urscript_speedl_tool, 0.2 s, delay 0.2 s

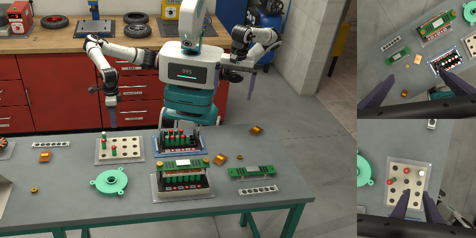R -276 952 1284, 1 100 0, -15 0 99, 36. L 251 700 1170, 0 100 0, -97 0 23, 128. Base. Camera 1094, 2 58 81, 100 -4 0

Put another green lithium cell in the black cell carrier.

speedl(in_tool([0.057, 0.010, 0.163, 0.00, 0.00, 0.00]), a=5) # right
rq_move(183) # right
speedl(in_tool([0.000, 0.000, 0.000, 0.00, 0.00, 0.00]), a=5) # left
rq_move(0) # left
set_base([0.000, 0.000, 0.00])
